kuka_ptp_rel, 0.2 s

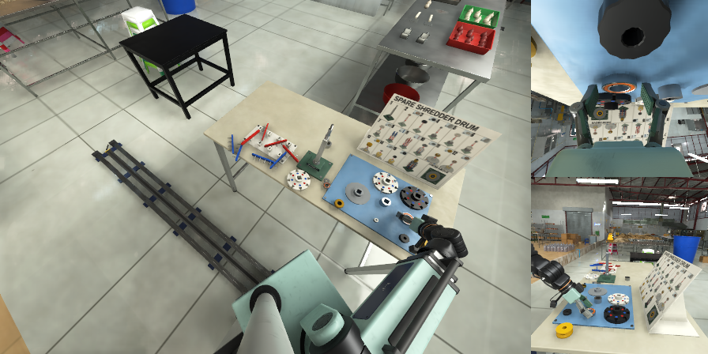R joints 0 78 13 13 28 -49 -48, 640 85 20, 50 36 -79, -58 82 0, 69. Torso joints 668. Base. Camera -10 226 783, 26 42 -87, 85 -53 0

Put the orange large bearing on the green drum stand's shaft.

PTP_REL {A1 0.00, A2 -0.04, A3 -0.2, A4 -0.2, A5 0.12, A6 0.14, A7 -0.43}
